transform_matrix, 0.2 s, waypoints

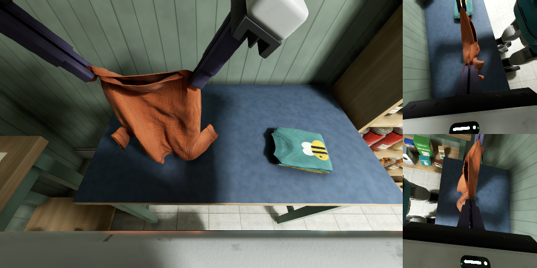R 387 4 312, 17 48 -86, 99 -8 15, 3. L 404 213 314, 9 -50 -86, -99 8 -15, 3. Base. Head 0 54. Camera 143 0 480, 58 0 -81, 0 -100 0
right matrix: -0.007 0.985 0.170 0.387 0.872 -0.077 0.484 0.004 0.490 0.152 -0.858 0.312; gripper: 0.003
left matrix: -0.144 -0.985 0.090 0.404 -0.860 0.080 -0.504 0.213 0.489 -0.150 -0.859 0.314; gripper: 0.003
base: 0.000 0.000 0.000
head: -0.002 0.950

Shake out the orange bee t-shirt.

right matrix: -0.036 0.982 0.183 0.396 0.863 -0.062 0.501 -0.004 0.504 0.176 -0.846 0.336; gripper: 0.001
left matrix: -0.141 -0.983 0.121 0.409 -0.850 0.057 -0.524 0.205 0.508 -0.177 -0.843 0.339; gripper: 0.000
